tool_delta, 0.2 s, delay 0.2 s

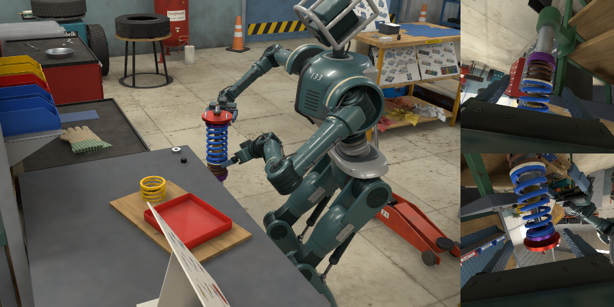R -31 703 1779, -12 5 -99, 99 2 -12, 100. L 28 816 1637, -61 59 53, -65 0 -76, 105. Base. Camera 1602, 1 43 90, 100 -2 0

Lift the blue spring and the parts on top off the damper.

R504511505502495502500 L500500504500500500500 B500500500
